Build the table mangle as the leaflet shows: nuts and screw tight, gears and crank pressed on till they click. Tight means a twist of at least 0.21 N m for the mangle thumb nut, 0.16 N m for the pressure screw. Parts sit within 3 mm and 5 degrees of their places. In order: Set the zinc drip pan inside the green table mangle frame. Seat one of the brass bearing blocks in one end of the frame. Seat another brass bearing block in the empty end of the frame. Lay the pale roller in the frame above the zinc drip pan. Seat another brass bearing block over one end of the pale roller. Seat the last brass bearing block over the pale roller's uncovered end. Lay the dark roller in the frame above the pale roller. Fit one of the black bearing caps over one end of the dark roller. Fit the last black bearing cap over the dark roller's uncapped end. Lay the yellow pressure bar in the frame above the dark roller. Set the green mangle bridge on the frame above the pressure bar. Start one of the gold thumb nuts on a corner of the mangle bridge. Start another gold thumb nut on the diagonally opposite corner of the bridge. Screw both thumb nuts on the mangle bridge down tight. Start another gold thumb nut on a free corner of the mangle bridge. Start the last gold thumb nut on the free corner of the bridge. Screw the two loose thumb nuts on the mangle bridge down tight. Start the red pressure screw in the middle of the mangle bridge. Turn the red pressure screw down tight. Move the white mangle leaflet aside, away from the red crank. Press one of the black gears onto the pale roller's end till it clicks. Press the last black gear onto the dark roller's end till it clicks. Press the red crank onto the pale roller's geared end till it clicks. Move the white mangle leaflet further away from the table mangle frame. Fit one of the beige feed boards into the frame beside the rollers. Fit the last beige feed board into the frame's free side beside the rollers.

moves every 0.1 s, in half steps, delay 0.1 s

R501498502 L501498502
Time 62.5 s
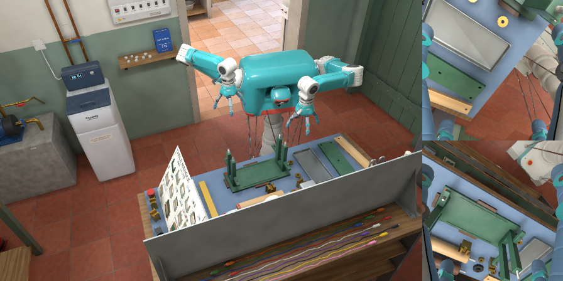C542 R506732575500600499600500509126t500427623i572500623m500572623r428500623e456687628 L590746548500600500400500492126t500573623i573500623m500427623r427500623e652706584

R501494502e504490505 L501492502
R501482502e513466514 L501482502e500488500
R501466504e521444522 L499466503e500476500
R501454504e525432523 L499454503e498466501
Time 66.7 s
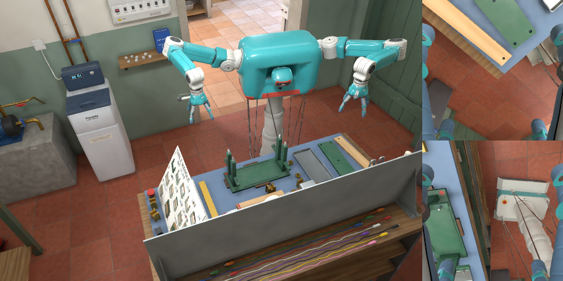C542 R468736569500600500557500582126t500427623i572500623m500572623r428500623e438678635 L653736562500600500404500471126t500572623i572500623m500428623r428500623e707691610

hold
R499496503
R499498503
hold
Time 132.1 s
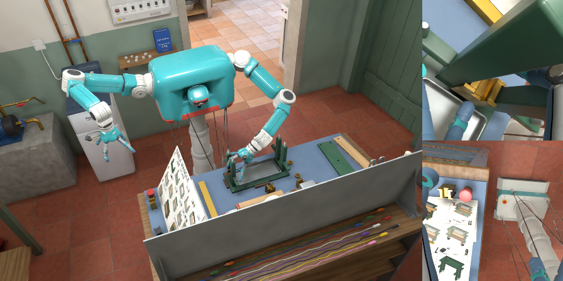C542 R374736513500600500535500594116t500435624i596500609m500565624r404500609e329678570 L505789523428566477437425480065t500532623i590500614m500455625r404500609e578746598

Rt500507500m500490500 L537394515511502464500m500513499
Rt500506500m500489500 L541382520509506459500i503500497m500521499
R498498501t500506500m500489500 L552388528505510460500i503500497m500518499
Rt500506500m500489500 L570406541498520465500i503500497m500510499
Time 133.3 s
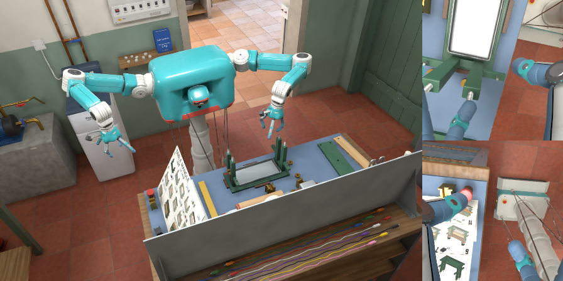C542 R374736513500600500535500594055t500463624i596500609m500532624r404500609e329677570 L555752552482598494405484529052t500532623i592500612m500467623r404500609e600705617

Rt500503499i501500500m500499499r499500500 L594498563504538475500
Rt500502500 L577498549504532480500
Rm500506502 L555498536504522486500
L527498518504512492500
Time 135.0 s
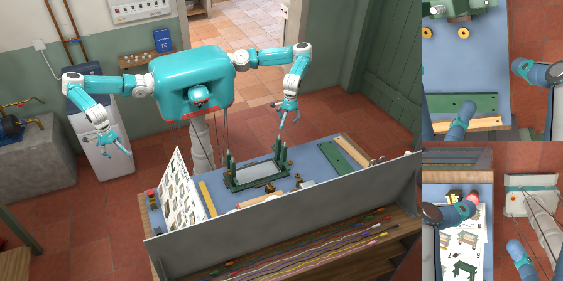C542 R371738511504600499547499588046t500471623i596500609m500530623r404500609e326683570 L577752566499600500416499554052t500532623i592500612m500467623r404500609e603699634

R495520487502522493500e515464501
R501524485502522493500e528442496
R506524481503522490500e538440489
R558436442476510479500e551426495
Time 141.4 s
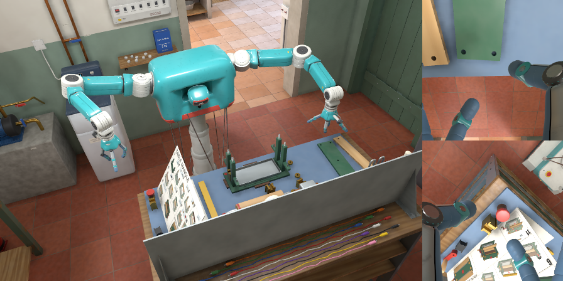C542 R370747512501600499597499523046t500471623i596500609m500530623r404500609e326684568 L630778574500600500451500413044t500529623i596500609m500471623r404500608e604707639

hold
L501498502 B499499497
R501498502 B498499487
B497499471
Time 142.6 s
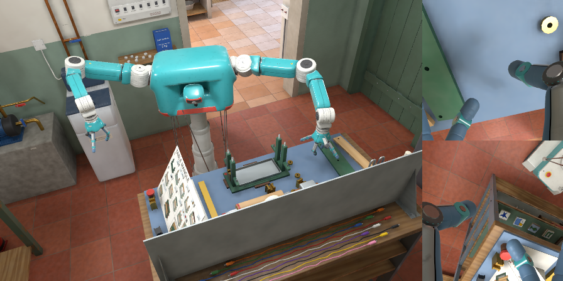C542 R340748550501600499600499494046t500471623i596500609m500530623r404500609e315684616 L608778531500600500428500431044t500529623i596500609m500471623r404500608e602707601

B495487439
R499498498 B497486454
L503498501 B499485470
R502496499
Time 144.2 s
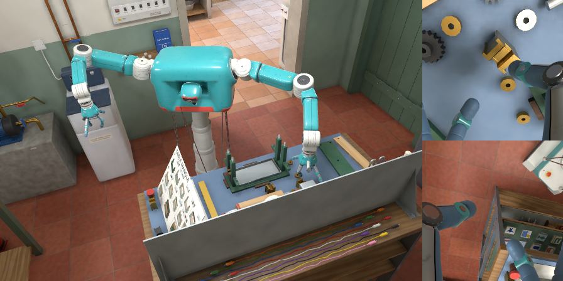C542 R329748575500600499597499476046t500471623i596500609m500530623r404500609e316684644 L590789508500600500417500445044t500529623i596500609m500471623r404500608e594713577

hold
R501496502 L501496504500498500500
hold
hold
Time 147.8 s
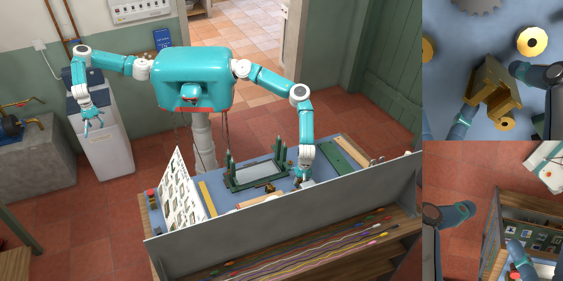C542 R329748574500600499597499476046t500471623i596500609m500530623r404500609e316684644 L587807507500600500417500444044t500529623i596500609m500471623r403500608e590723573

hold
hold
hold
Lt500492500m500508500
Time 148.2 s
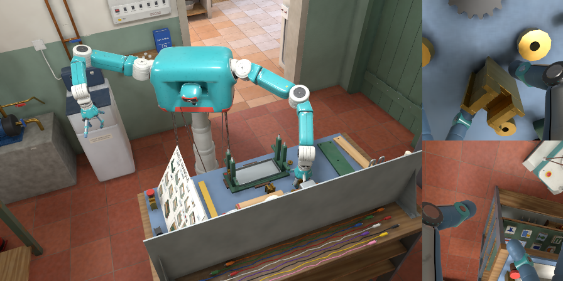C542 R329748574500600499597499476046t500471623i596500609m500530623r404500609e316684644 L587808507500600500417500444044t500529623i596500609m500471623r404500609e589724573

Lt500489500m500511500
Lt500489500m500511500
Lt500496499m500507498r499500499
Lt500486492i498500502m500522488r501500501
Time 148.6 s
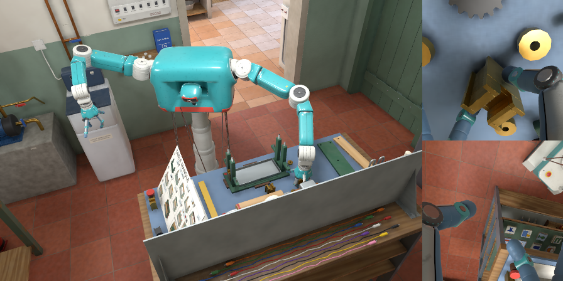C542 R329748574500600499597499476046t500471623i596500609m500530623r404500609e316684644 L587808507500600500417500444028t500520623i596500609m500479623r405500610e589724573

L501498502t500474482i496500504m500536472r503500503
Lt500469476i493500505m500541463r505500504
Lt500470477i494500505m500540464r507500505
Lt500470478i495500504
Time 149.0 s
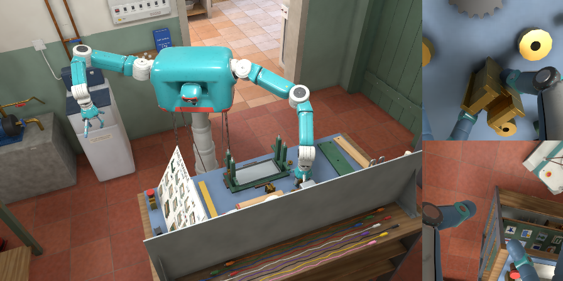C542 R329748574500600499597499476046t500471623i596500609m500530623r404500609e316684644 L587809507500600500417500444023t500518621i592500612m500482622r408500612e589724573

Li494500504m500541464r506500504
Lr506500504
hold
Li496500503r506500503
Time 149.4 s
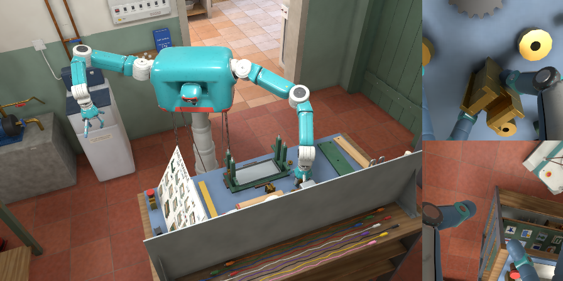C542 R329748574500600499597499476046t500471623i596500609m500530623r404500609e316684644 L587809507500600500417500444023t500517621i585500617m500482622r415500617e589724573

Li495500503r504500502
hold
L500494500i499500500r504500502
Li499500500
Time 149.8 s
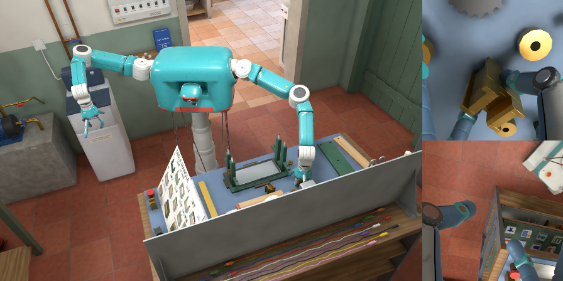C542 R329748574500600499597499476046t500471623i596500609m500530623r404500609e316684644 L587809507500600500417500444023t500517621i581500620m500482622r420500620e589724573

hold
Lt500471479i497500501r503500501
hold
L501488502i497500501
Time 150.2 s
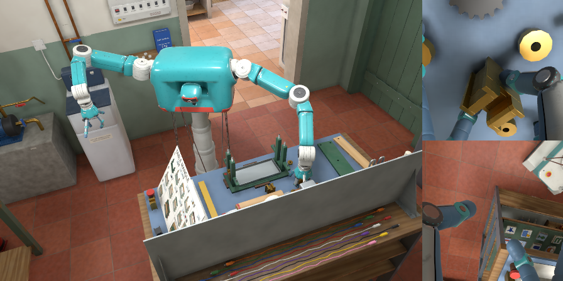C542 R329748574500600499597499476046t500471623i596500609m500530623r404500609e316684644 L587809507500600500417500444023t500517621i579500620m500482622r424500622e589724573

L501468502
L503442501
L509412501
L516392503
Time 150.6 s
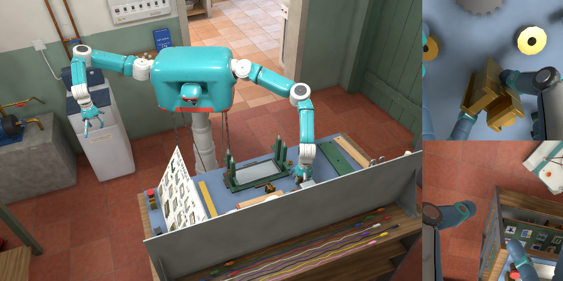C542 R329748574500600499597499476046t500471623i596500609m500530623r404500609e316684644 L587803507500600500417500444023t500517621i576500621m500482622r425500622e591721574

L514384504500502500500
L506384504500504500500
L501382502500506500500
L494382502501508502500
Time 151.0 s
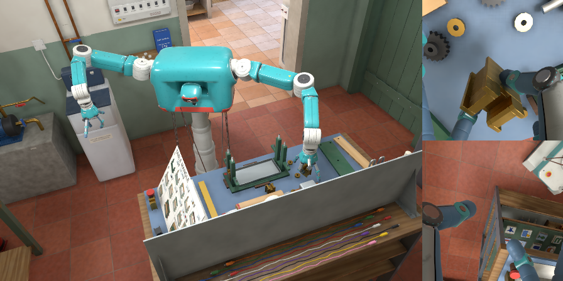C542 R329748574500600499597499476046t500471623i596500609m500530623r404500609e316684644 L590780507500600500417500445023t500517621i576500621m500482622r425500622e594709578

L476386504501512502500
L456396507500518500500
L431414509500524500500
L411434512500526500500
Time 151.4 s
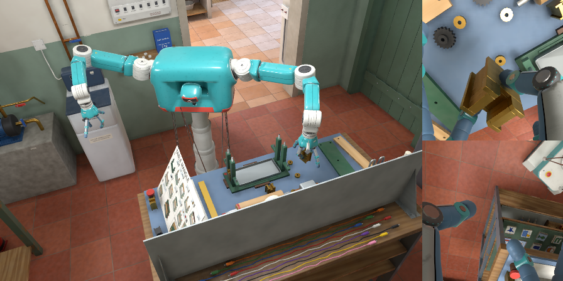C542 R329748574500600499597499476046t500471623i596500609m500530623r404500609e316684644 L585756507500600500412500453023t500517621i576500621m500482622r425500622e595700580

L398452512500528500500
L392466512500530500500e483492474
L388474512500532500500e479496469
L388476514500532500500e472496461
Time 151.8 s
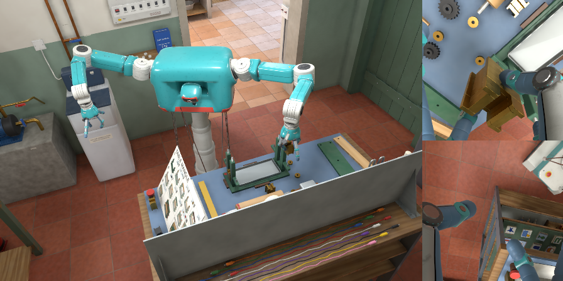C542 R329748574500600499597499476046t500471623i596500609m500530623r404500609e316684644 L564746510500600500404500473023t500517621i576500621m500482622r425500622e593697577

L392478512501530502500
L402478511501526502500
L423482510500520500500
L448486508500514500500
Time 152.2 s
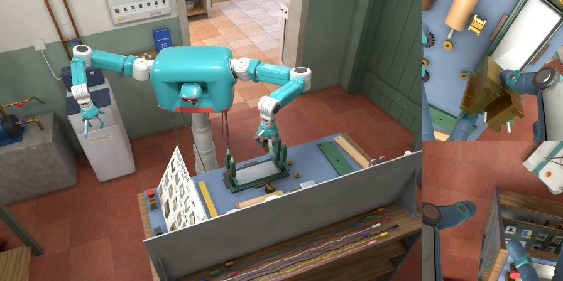C542 R329748574500600499597499476046t500471623i596500609m500530623r404500609e316684644 L541742512500600500400500495023t500517621i576500621m500482622r425500622e586697568

L474490505500508500500
hold
hold
hold
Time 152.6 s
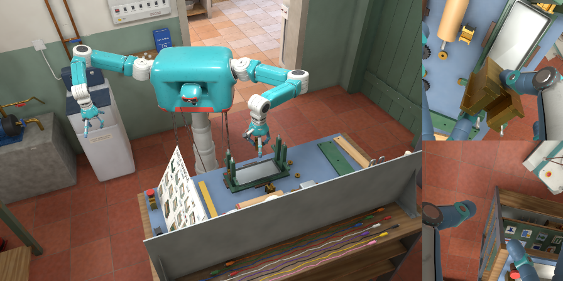C542 R329748574500600499597499476046t500471623i596500609m500530623r404500609e316684644 L534741513500600500400500502023t500517621i576500621m500482622r425500622e583697565

hold
hold
L501496502
hold
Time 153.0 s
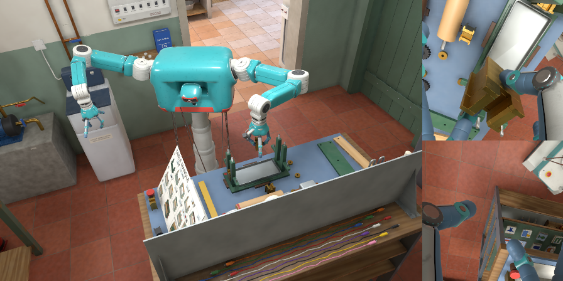C542 R329748574500600499597499476046t500471623i596500609m500530623r404500609e316684644 L534741513500600500400500502023t500517621i576500621m500482622r425500622e583697565

hold
hold
B500500505
B500500518
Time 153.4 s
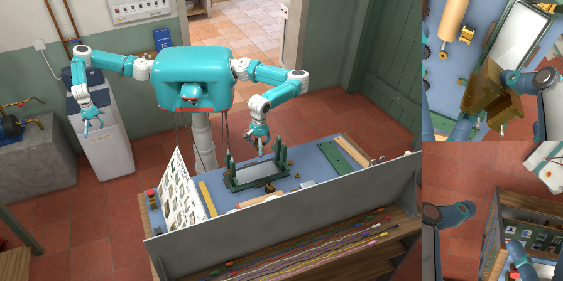C542 R329748574500600499597499476046t500471623i596500609m500530623r404500609e316684644 L534741513500600500400500502023t500517621i576500621m500482622r425500622e583697565

L501496504 B499500536
R503496501 B499501552
L504496505 B499502561
R501498497 B499504566
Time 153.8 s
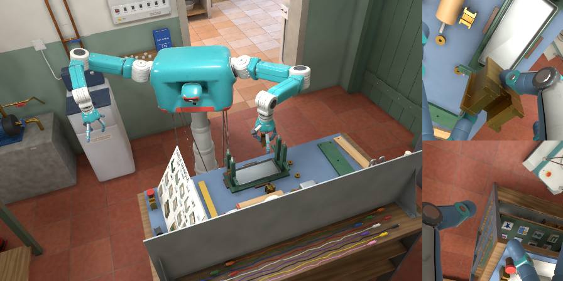C542 R334747563501600499599499485046t500471623i596500609m500530623r404500609e315684631 L544741520500600500400500493023t500517621i576500621m500482622r425500622e589697577

B499505565
B499507556
B499509542
B499511526
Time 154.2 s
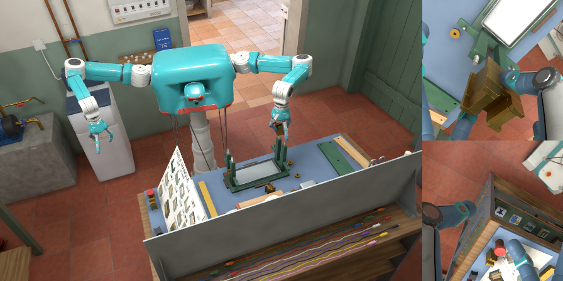C542 R349747542501600499600499503046t500471623i596500609m500530623r404500609e317684605 L562741538500600500403500475023t500517621i576500621m500482622r425500622e596697601

L499496498
R497498503 L495494498
hold
hold
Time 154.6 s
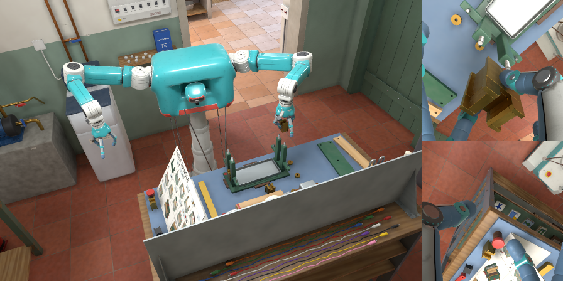C542 R353748536501600500600499507046t500471623i596500609m500530623r404500609e318684598 L566741541500600500404500470023t500517621i576500621m500482622r425500622e597697607

hold
Lm500541463
hold
hold
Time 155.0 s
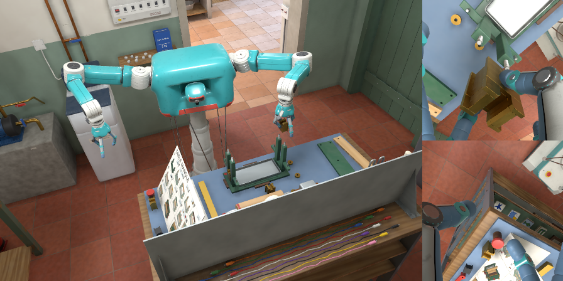C542 R353748536501600500600499507046t500471623i596500609m500530623r404500609e318684598 L566741542500600500404500470023t500517621i576500621m500482622r425500622e597697607

L499516504 B500500500
L499536503
L501544502
L499536503
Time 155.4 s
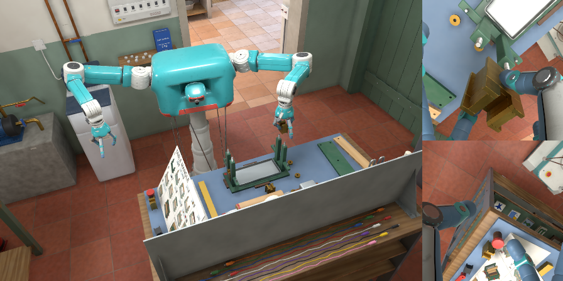C542 R353748536501600499600499507046t500471623i596500609m500530623r404500609e318684598 L566745542500600500405500470023t500517621i576500621m500482622r425500622e598699607

L498518505
L499502503
hold
hold
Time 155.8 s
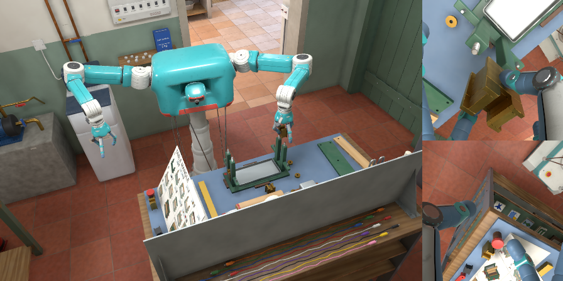C542 R353747536501600499600499507046t500471623i596500609m500530623r404500609e318684598 L566751542500600500404500470023t500517621i576500621m500482622r425500622e598701607

L498518501t500473482i499500501m500539466
L497540499502500499500t500478487m500534474
L497542499502502499500t500481490m500530479
L499528498501502497500t500483492m500527483
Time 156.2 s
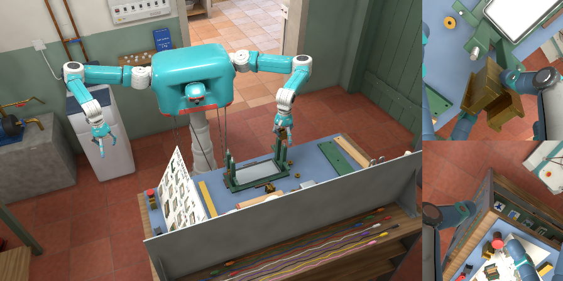C542 R353748536501600499600499507046t500471623i596500609m500530623r404500609e318684598 L566754542500600500405500470023t500517621i576500622m500482622r425500622e598704607

L500520500t500485492m500525485
L499518503t500486493m500523487
L499526503t500486493m500521488
L499532503t500487494m500520489
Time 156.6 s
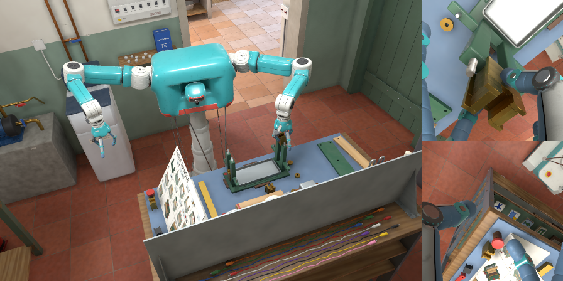C542 R353748536501600499600499507046t500471623i596500609m500530623r404500609e318684598 L566762541501600501404502471024t500519623i575500622m500482622r425500622e597706606

L501520502m500519490
L501504502
Lm500518490
hold
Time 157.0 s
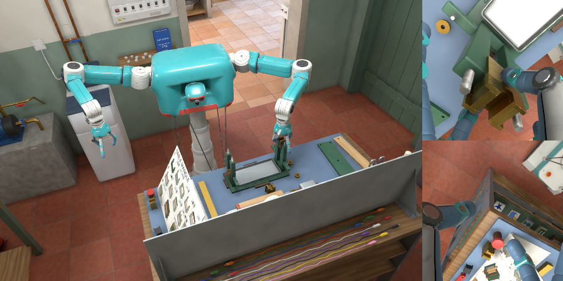C542 R353748536501600499600499507046t500471623i596500609m500530623r404500609e318684598 L566767541501600501404502471024t500519623i575500622m500482622r425500622e597709606

L498496501t500487494m500518491
L491508499m500517491
L484520497
L477520495t500489494m500519490
